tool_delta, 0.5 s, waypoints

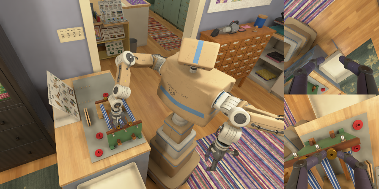R -128 907 650, 0 100 1, -100 0 -5, 22, tips 0 -20 145, 0 19 146. L 343 799 362, -13 99 -11, -18 -14 -97, 34, tips 0 26 146, 0 -25 147. Base. Camera 1116, 2 69 73, 100 -3 0

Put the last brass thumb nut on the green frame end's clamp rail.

R500500506500500500485t500511496i500483494 L501500501500500500500i500500500 B500500500
